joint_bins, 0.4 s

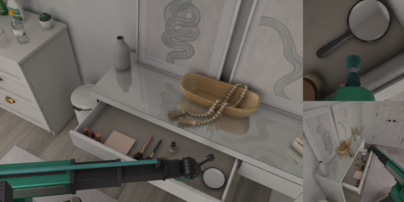R joints 99 83 144 144 18 -59 141, -24 -838 107, 21 -44 -87, -91 -41 -1, 40. Torso joints 468. Camera -513 -461 1261, 63 -20 -75, -30 -95 0

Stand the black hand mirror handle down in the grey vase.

119 131 161 161 91 88 179 255 128
